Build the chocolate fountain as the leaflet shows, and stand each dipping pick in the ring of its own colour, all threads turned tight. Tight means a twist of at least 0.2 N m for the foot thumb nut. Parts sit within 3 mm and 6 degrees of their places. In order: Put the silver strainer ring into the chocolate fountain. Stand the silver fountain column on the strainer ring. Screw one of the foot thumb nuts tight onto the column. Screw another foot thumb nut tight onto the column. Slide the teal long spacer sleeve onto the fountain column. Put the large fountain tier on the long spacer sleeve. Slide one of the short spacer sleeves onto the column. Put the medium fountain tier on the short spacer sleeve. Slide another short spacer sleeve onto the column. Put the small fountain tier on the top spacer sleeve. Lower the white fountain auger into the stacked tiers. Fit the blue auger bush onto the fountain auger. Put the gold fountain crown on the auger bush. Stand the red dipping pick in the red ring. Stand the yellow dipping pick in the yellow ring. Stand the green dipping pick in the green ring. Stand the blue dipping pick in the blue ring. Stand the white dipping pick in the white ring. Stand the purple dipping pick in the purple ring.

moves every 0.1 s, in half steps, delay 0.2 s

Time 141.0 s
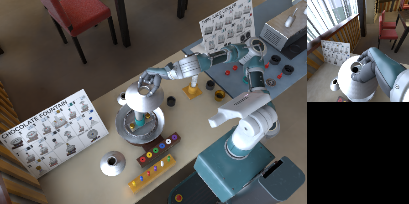C559 R487710389445571456438501578030t515515624i514575625m507545563r490543556l478541551e600696426

R493534496500504500500
hold
hold
hold
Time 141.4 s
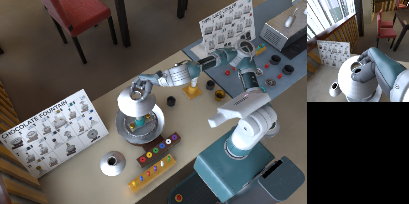C559 R482717388443571458441501581030t514515624i514575625m507545563r490543556l478541551e596700427

R499508498
R496516499e502504501
R499520498
R499516498
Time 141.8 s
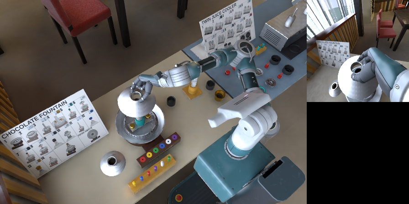C559 R482718388443571458441500581030t514515624i514575625m507545563r490543556l478541551e596700427

R501514498
R501512498
R501508496
hold
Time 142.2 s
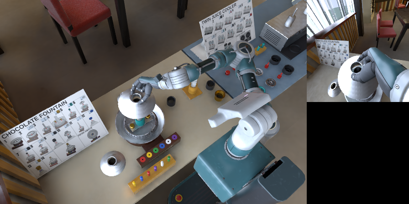C559 R481722388443571458441501581030t514515624i514575625m507545563r490543556l478541551e596702427

hold
R499498498
R499500498
R499512498
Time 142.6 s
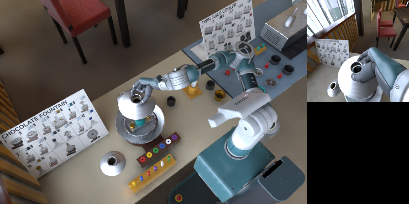C559 R482723388443571458441501581030t514515624i514575625m507545563r490543556l478541551e596703427

R501528498
R501548498
R501562498
R499570498e504540499
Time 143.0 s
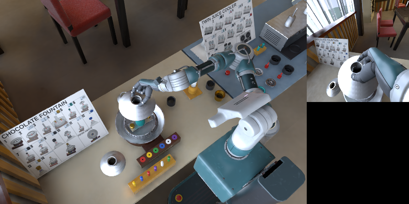C559 R481729389443571458441501581030t514515624i514575625m507545563r490543556l478541551e596706427

R499570498e506536500
R501568496502500501500
R501570496
R501570496
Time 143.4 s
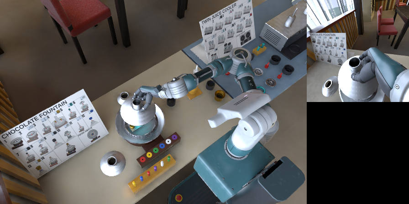C559 R481741389443571458441501581030t514515624i514575625m507545563r490543556l478541551e597712427

R499570498
R501560498e506534494
R501550498
R501534498
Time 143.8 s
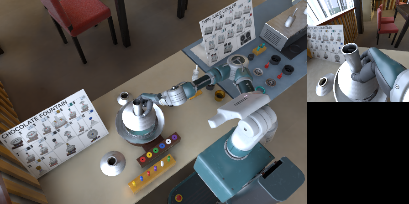C559 R481757389443571458441500581030t514515624i514575625m507545563r490543556l478541551e598724425

R501524496
R499510498
hold
Rt502523496i503478495r499500500
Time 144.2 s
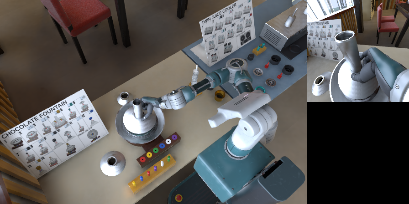C559 R481763389443571458441500581030t515515624i514575625m507545563r490543556l478541551e598727425

Rt502524495
Rt501518497i502483496
Rt501506499i501494499r501500500
Rt500499500i500501500
Rt500499500i500501500
Rt500498500i500502500
Rt500498500i500502500
Rt500495500i500507500m500500502r500499501l500499501
Rt500492500i500509500m500499506r499498504l500499504
R501500496t500495500m500498507l500499503
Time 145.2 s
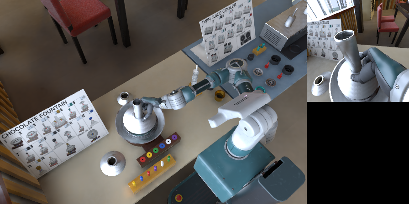C559 R481763389443571459441500581035t515511624i515578625m507545563r491543556l478541551e598727425

Rt500498500m500499507r499499507l500499506
R501498498m500500506
R509492505r500500504l501499504
R519484512r500500502
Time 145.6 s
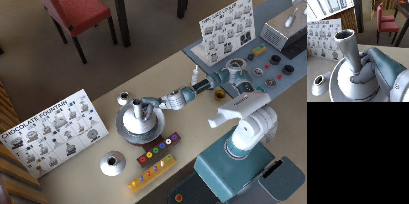C559 R481763389443571459441500581044t515506624i514587625m507543570r490541561l478540555e598728425

R533472523r500500502
R543464530t500499500i501501500m500500501e556460507
R553460539500502500500
R562462544i500501500
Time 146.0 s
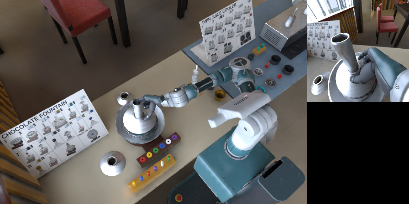C559 R486759392443571459441500581044t515506624i515587625m507543574r490541565l479539559e606723426

R568480552500506500500
R572500559500510500500
R573524562498514499500e587492476
R571538563500516500500
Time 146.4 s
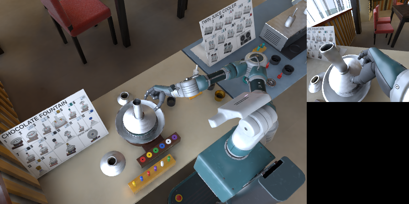C559 R497753401442571460443500582045t515505624i515588625m507543574r490541566l479539559e619718425

R565550560500516500500
R560560556500516500500
R557568553500516500500
R552572547501516498500
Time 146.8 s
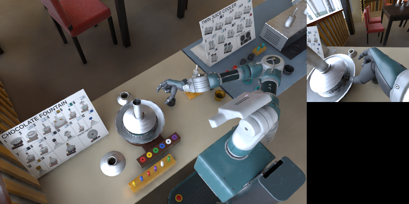C559 R512760414438570466452500588045t515505624i515588625m507543574r490541566l479539559e636718419

R543574538501514498500
R530568526500510500500
R516556515500506500500
R506538506500504500500e499512498
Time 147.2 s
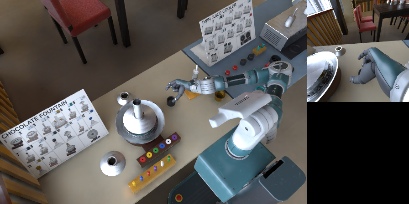C559 R523775425435571473462500592045t515505624i515588625m507543574r490541566l479539559e644723414

R501520498
hold
hold
hold
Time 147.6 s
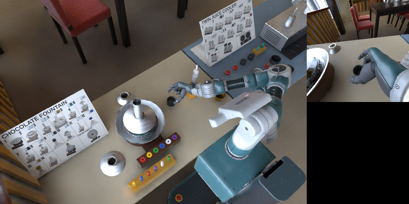C559 R525784427434570474465501594045t515505624i515588625m507543574r490541566l479539559e644726413

R497512503
R496526507502500499500
R496540505
R498544499t500502500i500497500
R501544498t500508500i500491500
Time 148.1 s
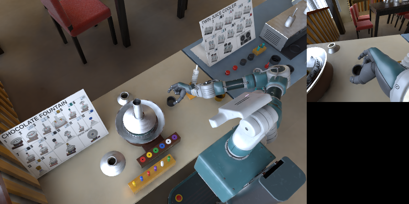C559 R524787429434571475465500594045t515505624i515588625m507543574r490541566l479539559e643728413

R501534498t500511500i500488500
R499518498t500511500i500488500
R499506498t500509500i500495500
Rt500499500
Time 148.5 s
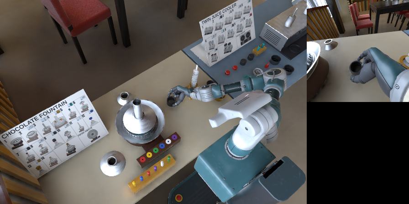C559 R524795429434571475465500594032t515513625i515578625m507543574r490541566l479539559e642733413

Rt500506499i501491499m500500498r500500498l500500499
Rt500512498i502484497m500500497r500500497l500500497
Rt500516498i502483497m500500497l501500497
Rt500519497i502482496m500500497r500500497
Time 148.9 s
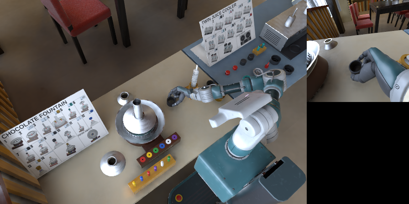C559 R524796429434571475465500594031t516514625i515576625m507543574r490541566l479539559e642733413

Rm500500497r500500497l501501498
R501496496m500500497l500500498
R501484498m500500497r500500497l500500498
R499464498m500500497l500500498
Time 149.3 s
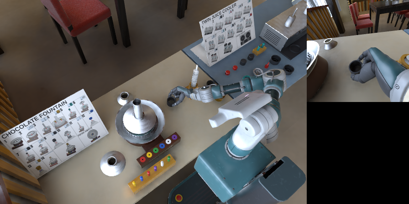C559 R524796429434571475465500594029t515515624i515575625m507544569r490540561l479540555e642733413

R495438494e508464507
R492418491t502518497m500500497r500501497l500501498e508456509
R484402483e501454511
R476396476e497462511
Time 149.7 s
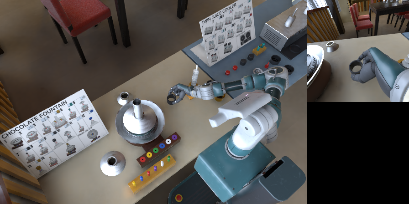C559 R524787428434571475465500594029t515515624i515575625m507544566r490540559l479540553e643729413

R468394467m500501498r500501499l500501499e487466515
R463398464e478468518
R458400458e468470522
R457402457r499501499e459472523
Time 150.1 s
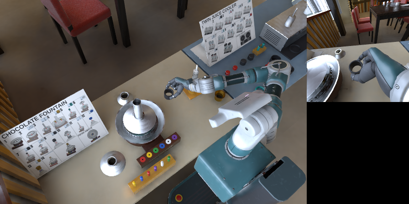C559 R518764423434571475465500594029t516515624i515575625m507544563r490542557l478541551e641720417

R456404453e451470525
R454406452
R451408449502500501500
R449410449
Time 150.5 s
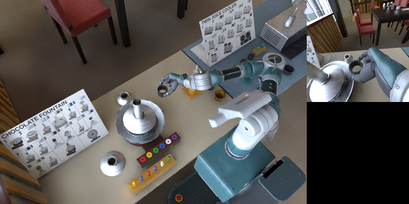C559 R510746415434571475465500594030t516515624i515575625m507545563r490542556l478541551e633715421

R447412446e418458521
R445416446
R442420443
R441426440e409450504
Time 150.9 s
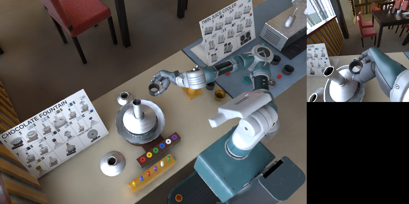C559 R500728405434571476465499594030t516515624i515575625m507545563r489542556l478541551e618708426

R441440440e411454498
R446458444e417464491
R455490455e437486493
R468520467
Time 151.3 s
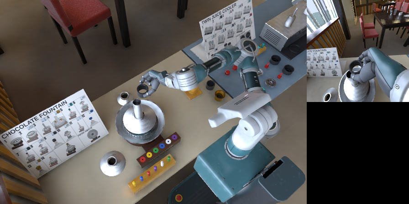C559 R488715393434571475465500594030t516515624i515575625m507545563r489542556l478541551e598698427

R482536482
R493536489
R500522494
hold
